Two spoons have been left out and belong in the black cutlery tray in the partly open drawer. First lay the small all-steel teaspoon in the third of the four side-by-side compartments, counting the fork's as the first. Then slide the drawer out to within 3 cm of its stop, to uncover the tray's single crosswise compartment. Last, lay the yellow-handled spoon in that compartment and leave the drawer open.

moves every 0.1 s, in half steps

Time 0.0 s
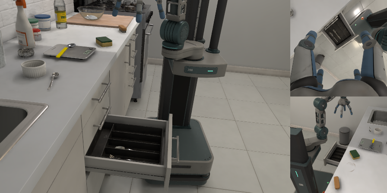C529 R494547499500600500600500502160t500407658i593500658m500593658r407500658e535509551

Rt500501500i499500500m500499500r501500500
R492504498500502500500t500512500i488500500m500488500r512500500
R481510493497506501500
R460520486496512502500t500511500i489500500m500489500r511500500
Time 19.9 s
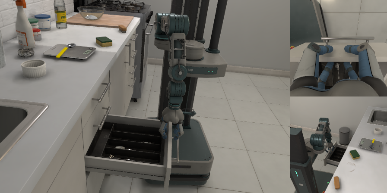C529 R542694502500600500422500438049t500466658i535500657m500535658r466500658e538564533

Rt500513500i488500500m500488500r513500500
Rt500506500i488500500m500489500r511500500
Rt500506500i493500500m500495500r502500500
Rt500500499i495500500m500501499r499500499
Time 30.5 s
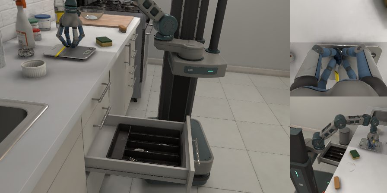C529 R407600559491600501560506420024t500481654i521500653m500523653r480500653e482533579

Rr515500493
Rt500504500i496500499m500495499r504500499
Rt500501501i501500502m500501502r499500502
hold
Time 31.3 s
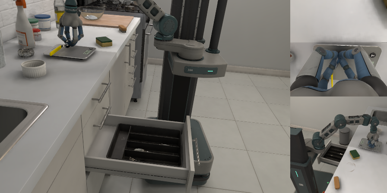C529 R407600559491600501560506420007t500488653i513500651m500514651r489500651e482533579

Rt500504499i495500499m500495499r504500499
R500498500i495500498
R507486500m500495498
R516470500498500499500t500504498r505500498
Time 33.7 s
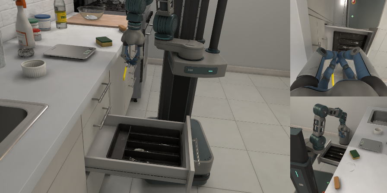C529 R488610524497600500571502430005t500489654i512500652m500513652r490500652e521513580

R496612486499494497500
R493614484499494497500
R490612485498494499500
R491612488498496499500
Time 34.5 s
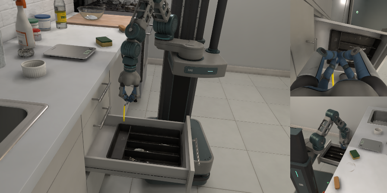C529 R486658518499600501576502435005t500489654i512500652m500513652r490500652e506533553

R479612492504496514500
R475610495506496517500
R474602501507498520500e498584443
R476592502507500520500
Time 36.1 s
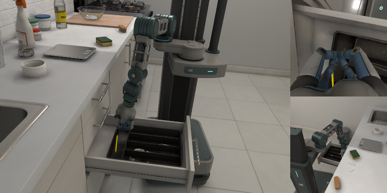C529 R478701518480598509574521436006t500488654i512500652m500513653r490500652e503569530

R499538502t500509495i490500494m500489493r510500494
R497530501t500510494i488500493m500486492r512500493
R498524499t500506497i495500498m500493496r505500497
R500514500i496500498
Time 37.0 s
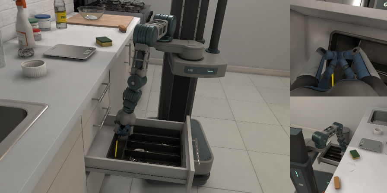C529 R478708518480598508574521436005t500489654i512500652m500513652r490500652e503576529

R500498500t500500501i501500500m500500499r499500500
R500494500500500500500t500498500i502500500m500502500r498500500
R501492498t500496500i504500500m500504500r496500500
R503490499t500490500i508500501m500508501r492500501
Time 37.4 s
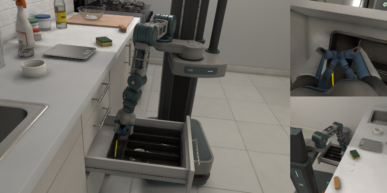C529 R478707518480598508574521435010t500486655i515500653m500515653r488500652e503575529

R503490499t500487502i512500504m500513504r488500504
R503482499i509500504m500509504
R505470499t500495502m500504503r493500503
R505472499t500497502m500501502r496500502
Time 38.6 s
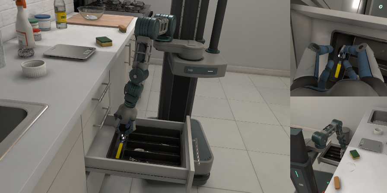C529 R480699517480598508574521436058t500461658i538500658m500538658r462500658e505567530

R519434495e522442518
R528422496
R537416496
R539424497
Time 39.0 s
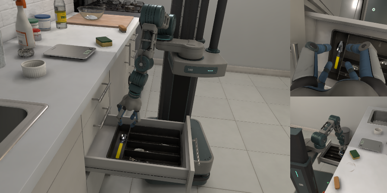C529 R485683516479598508573521435066t500457658i543500658m500543657r457500658e510552534

R536434498
R526452499
R517468498
R509484501
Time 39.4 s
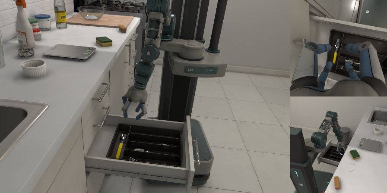C529 R491672516479598508573521435066t500457658i543500658m500543657r457500658e515543537

hold
hold
hold
hold
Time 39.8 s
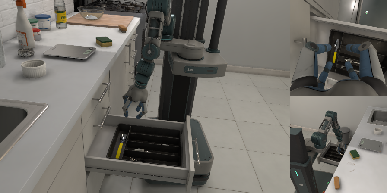C529 R492672516480598508573521435066t500457658i543500658m500543657r457500658e516542537

hold
hold
hold
hold
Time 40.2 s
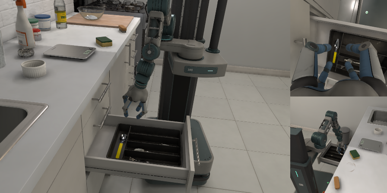C529 R492672516480598508574521435066t500457658i543500658m500543657r457500658e516542537

done
